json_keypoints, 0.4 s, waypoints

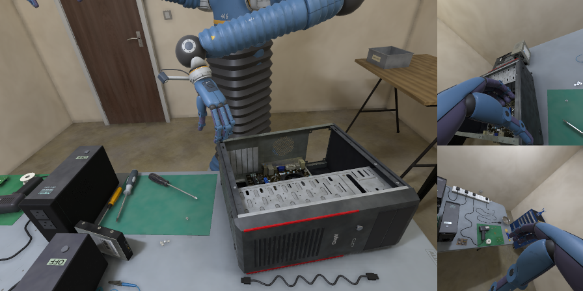R 870 12 628, 0 0 -100, 100 0 0, 116, tips 15 -27 139, 23 111 142, 6 111 142, -11 112 137. L 718 602 255, 9 -3 -100, -4 -100 3, 77, tips 15 8 142, 23 -84 142, 6 -84 142, -11 -85 138. Camera 1057 1096 598, -50 -67 -55, -76 64 -9
{"right": {"points": [870.3, 12.7, 748.0, 801.8, 12.3, 628.2, 938.0, 12.4, 627.8], "thumb": [15.0, -27.0, 138.7], "index": [23.0, 110.7, 142.2], "middle": [6.1, 111.0, 142.1], "ring": [-10.6, 111.5, 137.5]}, "left": {"points": [707.8, 605.9, 374.5, 716.2, 553.5, 256.3, 720.3, 650.9, 253.7], "thumb": [14.8, 8.1, 142.1], "index": [23.0, -84.3, 142.1], "middle": [6.1, -84.4, 142.3], "ring": [-10.5, -85.0, 137.6]}}

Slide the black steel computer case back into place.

{"right": {"points": [869.9, 12.7, 746.9, 801.6, 12.5, 627.0, 937.8, 12.6, 626.8]}, "left": {"points": [634.1, 619.4, 374.9, 624.2, 575.4, 255.3, 653.1, 658.8, 254.7], "thumb": [15.0, -0.2, 143.6], "index": [23.0, -80.3, 142.1], "middle": [6.1, -82.1, 142.3], "ring": [-10.6, -84.7, 137.5]}}
